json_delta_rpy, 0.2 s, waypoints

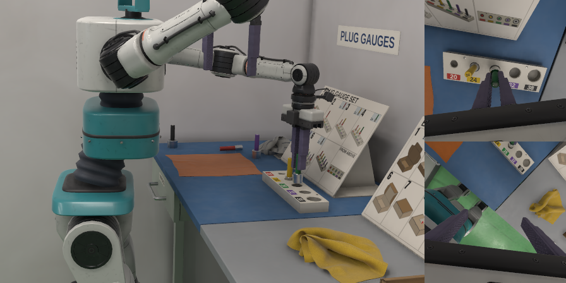R 300 -120 1198, 0 0 -100, 64 -77 0, 128. L 541 27 910, 0 0 -100, 39 -92 0, 15. Base. Camera 42 -1530 1350, 15 96 -23, 99 -15 3

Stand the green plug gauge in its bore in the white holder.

{"right": {"position": {"x": -0.2, "y": -0.1, "z": -0.1}}, "left": {"position": {"x": 0.0, "y": 0.0, "z": -13.0}, "rotation": {"roll": 0.0, "pitch": -0.1, "yaw": 0.0}, "grip": 0.00}, "base": {"forward": 0.1, "left": 0.0, "turn_left": 0.0}}
